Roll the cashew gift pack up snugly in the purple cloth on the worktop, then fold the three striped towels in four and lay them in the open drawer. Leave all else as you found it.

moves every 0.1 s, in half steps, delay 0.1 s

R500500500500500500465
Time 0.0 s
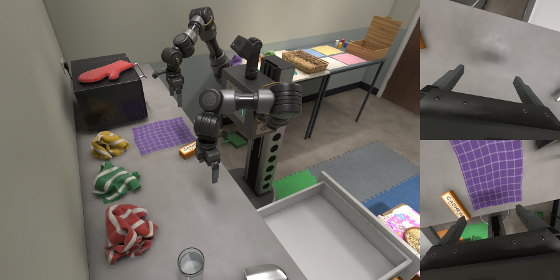C539 R463656527500600500458500591110e496576592 L503674423500600500542500409110e565600429

R502500499500504500500
R501502497500508500500
R504504494500516500500
R505504493500522500500
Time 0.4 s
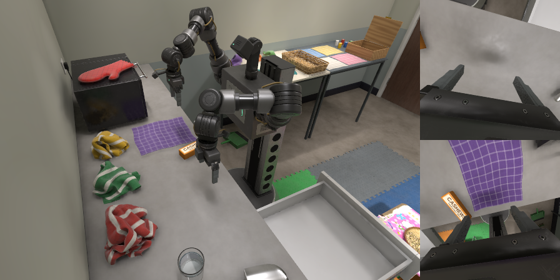C539 R463656527500600500460500592089e496576591 L503674423500600500542500409110e565600429

R506506490500530500500
R507506488500536500500
R508508485500540500500
R508508485500540500500e479512490
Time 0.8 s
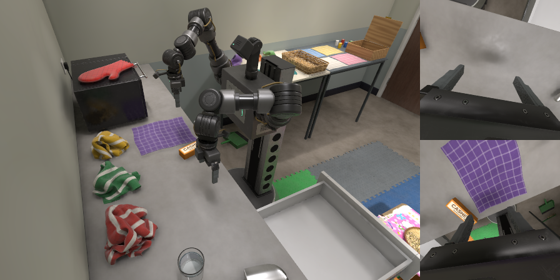C539 R465657525500600500482500598075e494577590 L503674423500600500542500409110e565600429

R508508485500542500500e475514490
R508508485500542500500
R508508485500542500500
R510510484500542500500
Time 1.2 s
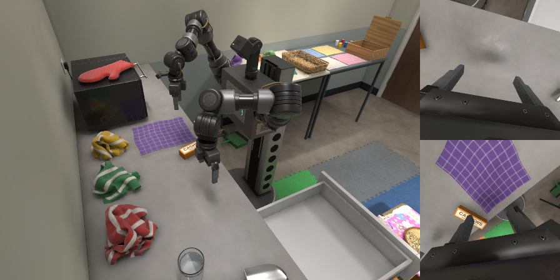C539 R466659522500600500511500599075e490579588 L503674423500600500542500409110e565600429

R510508484500542500500
R508508485500540500500
R508508485500540500500
R509510487500540500500
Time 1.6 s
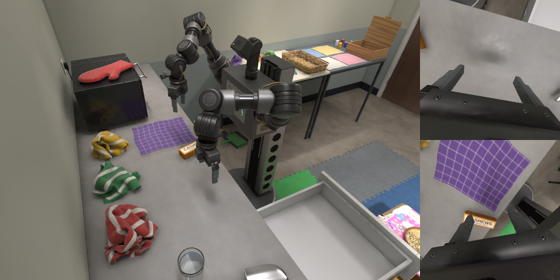C539 R468661518500600500539500592075e488581585 L503674423500600500542500409110e565600429

R509508487500542500500
R508508485498542501500
R508508485498542501500
R508508485500540500500
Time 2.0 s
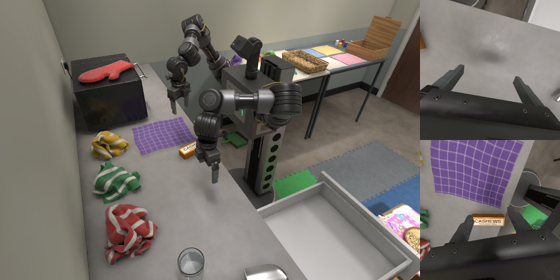C539 R470662515500600500564500577075e486584582 L503674423500600500542500409110e565600429

R508508485500540500500
R508508485500542500500
R512510483500542500500
R512514483500540500500
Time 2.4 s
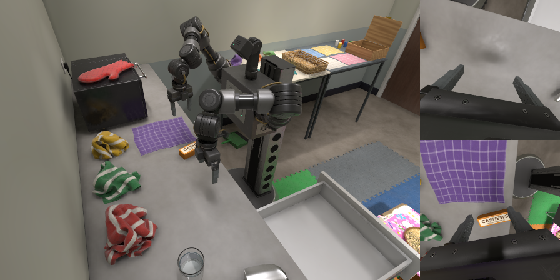C539 R471664513500600500581500558075e485586579 L503674423500600500542500409110e565600429

R514518482500540500500
R513520480500542500500
R514520480500542500500
R514520480500540500500
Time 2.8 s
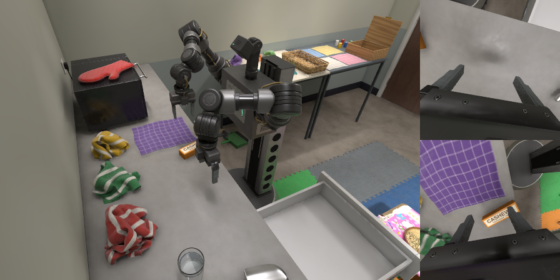C539 R474668508500600500596500529075e483589575 L503674423500600500542500409110e565600429

R514520480500540500500
R513520480500542500500
R514520480500542500500
R514520480500542500500
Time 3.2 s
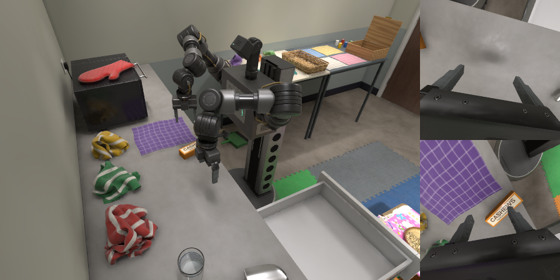C539 R477672504500600500600500501075e481593570 L503674423500600500542500409110e565600429

R514522480500542500500
R514520480500542500500e504514480
R513520480500540500500
R515520481500540500500
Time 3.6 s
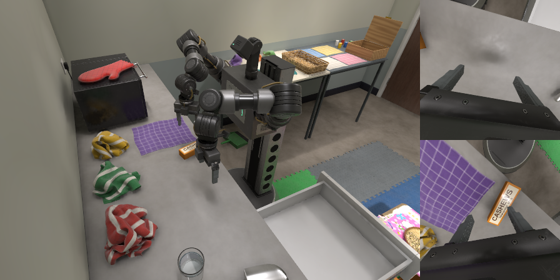C539 R480676500500600500596500472075e481597565 L503674423500600500542500409110e565600429

R515520481498542501500
R514520480498542501500
R514520480500542500500
R514520480500540500500
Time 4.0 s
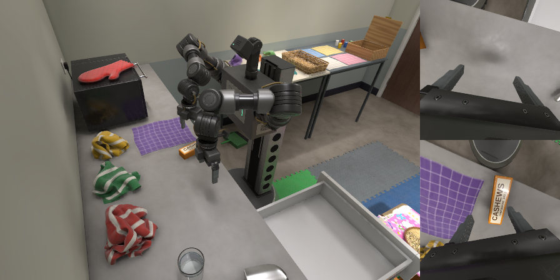C539 R482679497500600500586500449075e481601561 L503674423500600500542500409110e565600429

R513518480500538500500
R511516486500532500500e497526477
R507512488500526500500e496524482
R507510492500518500500e496520487
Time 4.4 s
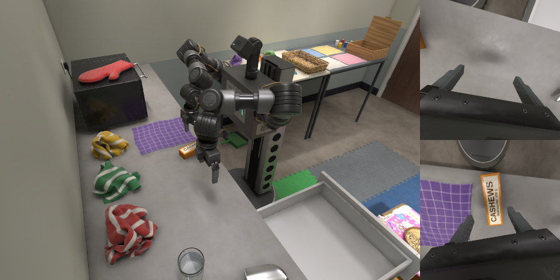C539 R485683492500600500568500427075e481606556 L503674423500600500542500409110e565600429

R504506496500512500500e497512490
hold
R500500500
hold
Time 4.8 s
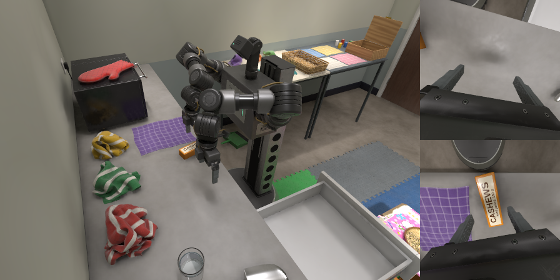C539 R486684492500600500562500422075e481609554 L503674423500600500542500409110e565600429

hold
R502508499
R502518499e497504499
R504530498e497504499
R502538499e493510499
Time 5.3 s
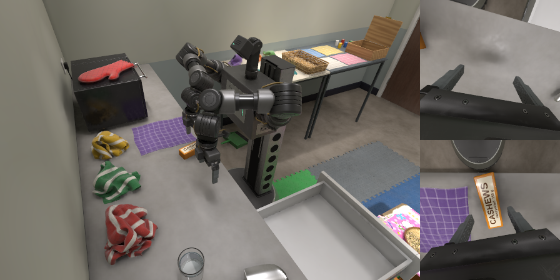C539 R486687491500600500563500422075e480609554 L503674423500600500542500409110e565600429

R502550499
R502558499
R502554499
R503546501
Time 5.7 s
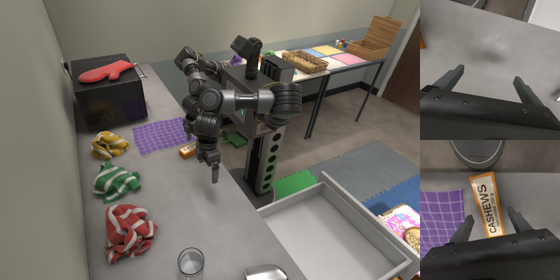C539 R486696491500600500563500422075e478613552 L503674423500600500542500409110e565600429

R501536502
R501526502
R500514500
hold
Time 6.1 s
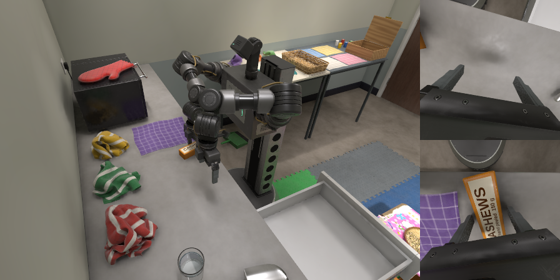C539 R487704491500600500563500422075e476618551 L503674423500600500542500409110e565600429

hold
hold
R500498500500502500497
hold
R500500500500500500497
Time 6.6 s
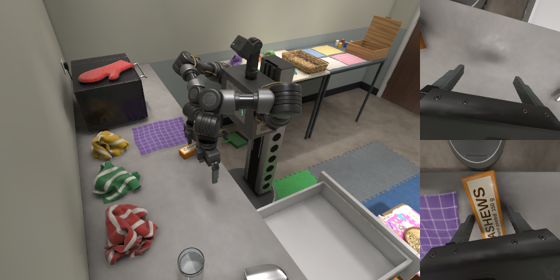C539 R487704491500600500562500421072e475619551 L503674423500600500542500409110e565600429

hold
R501500502500500500497
hold
R498500501500500500497
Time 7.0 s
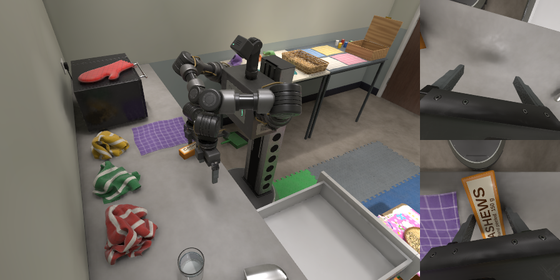C539 R487704491500600500562500422067e475619551 L503674423500600500542500409110e565600429

R498500501
R500500500500500500497
hold
R500500500500500500497
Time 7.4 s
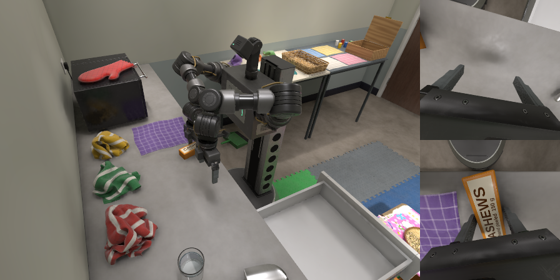C539 R487704491500600500562500422061e475619551 L503674423500600500542500409110e565600429

hold
R501500502500500500497
hold
R500498500500500500497
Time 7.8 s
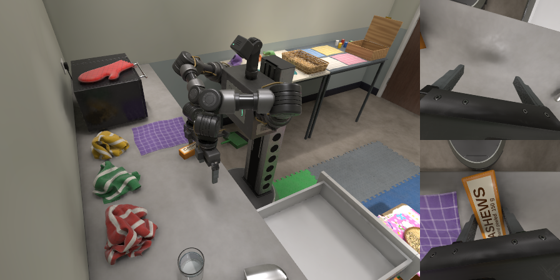C539 R487704491500600500562500422055e475619551 L503674423500600500542500409110e565600429

hold
R500500500500500500497
hold
R501500502500500500497
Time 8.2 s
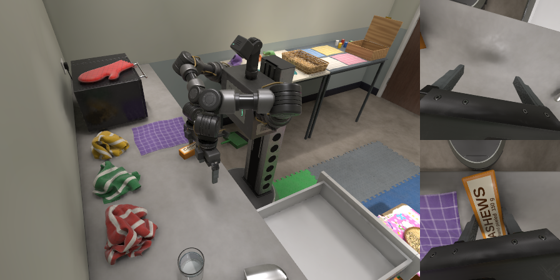C539 R487704491500600500562500422049e475619551 L503674423500600500542500409110e565600429

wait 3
R500486500
R498472501
R494454505498494501500
R487448511500488500500
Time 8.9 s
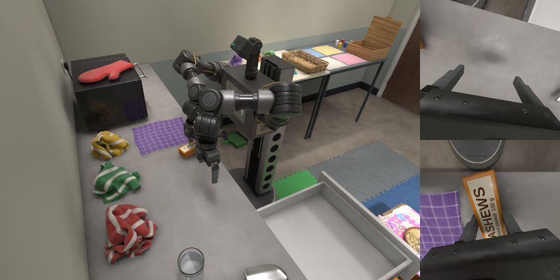C539 R486701491500600500562500422049e476617551 L503674423500600500542500409110e565600429

R472462520500478500500
R460482528500468500500
R454496534500462500500
R452498535500462500500
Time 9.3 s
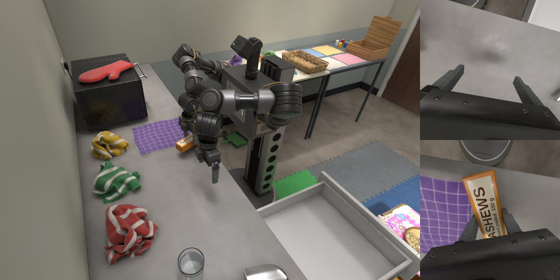C539 R481694495500600500575500434049e475612556 L503674423500600500542500409110e565600429

R452498535500462500500
R452498535500462500500
R454500534500462500500
R452500535500462500500
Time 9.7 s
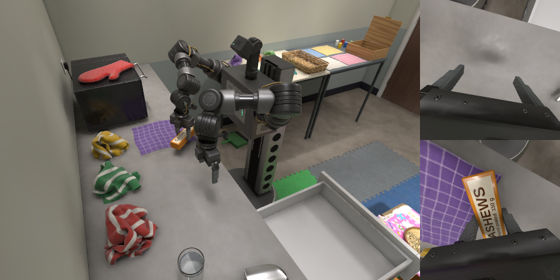C539 R471694502500600500590500456049e470609563 L503674423500600500542500409110e565600429

R452500535500462500500
R452498535500460500500
R454498534500460500500
R454498534500462500500
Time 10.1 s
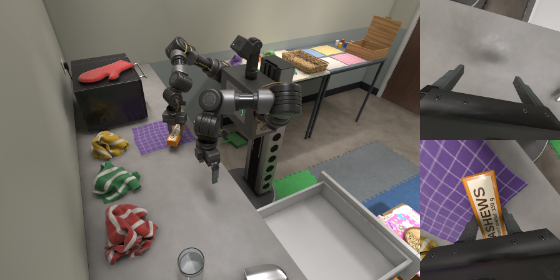C539 R462695509500600500598500482049e466607570 L503674423500600500542500409110e565600429

R453498532500462500500
R452498533500462500500
R452498535500462500500e495486527
R452498535500462500500
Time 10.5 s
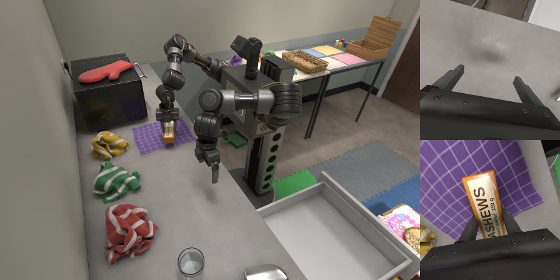C539 R452695515500600500600500508049e463606576 L503674423500600500542500409110e565600429

R454498534501462502500
R454500534501462502500
R460512528500468500500
R470526521500476500500
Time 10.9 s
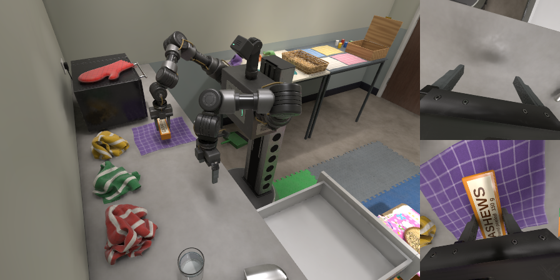C539 R443695522500600500594500534049e462604580 L503674423500600500542500409110e565600429

R484534512500486500500
R496534504
R502520499
hold
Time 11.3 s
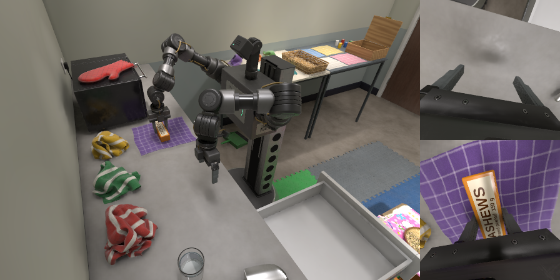C539 R440701524500600500591500542049e459607582 L503674423500600500542500409110e565600429

hold
R501500502
hold
hold
R500502500
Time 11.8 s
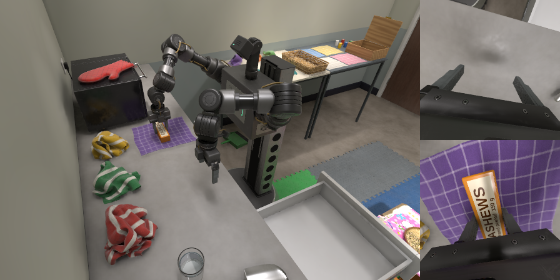C539 R440702524500600500591500542049e459607581 L503674423500600500542500409110e565600429

R500506500
R500508500
R500508500
R500506500
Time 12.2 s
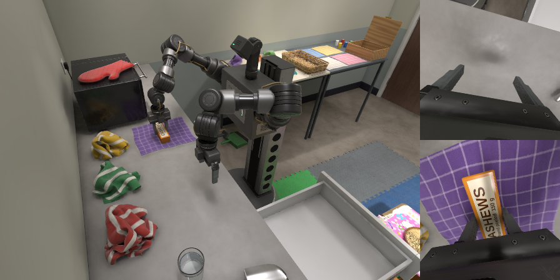C539 R440703524500600500591500542049e458608581 L503674423500600500542500409110e565600429

R500504500
R500498500
hold
hold
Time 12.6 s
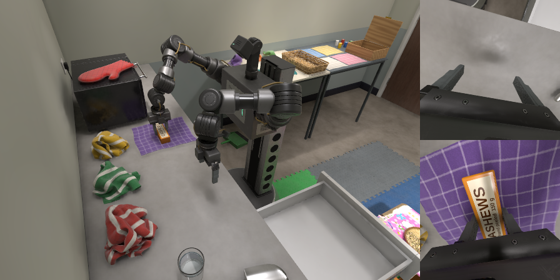C539 R440704524500600500591500542049e458608581 L503674423500600500542500409110e565600429

hold
R501498502
hold
R501500502500500500517
R500500500
hold
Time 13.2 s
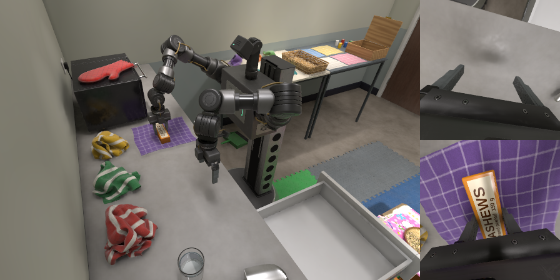C539 R440704524500600500591500542049e458608581 L503674423500600500542500409110e565600429

hold
hold
hold
R501486502
R501470502
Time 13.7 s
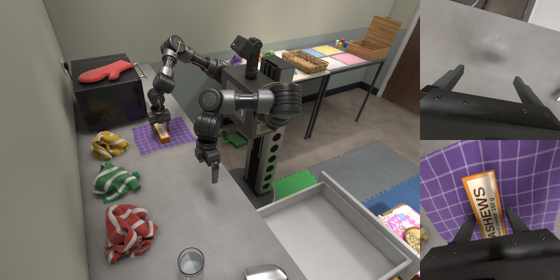C539 R440704524500600500591500542066e458608581 L503674423500600500542500409110e565600429

R500450500
R504440504
R514434520
R527440540
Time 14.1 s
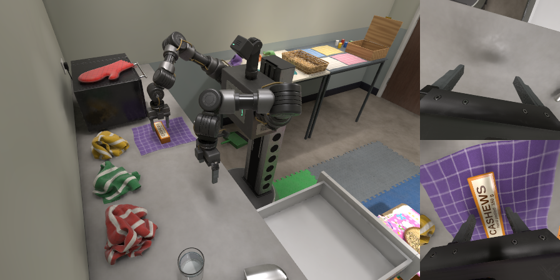C539 R440695524500600500591500542066e461604583 L503674423500600500542500409110e565600429

R539462566
R550484583
R555498589
R554500587
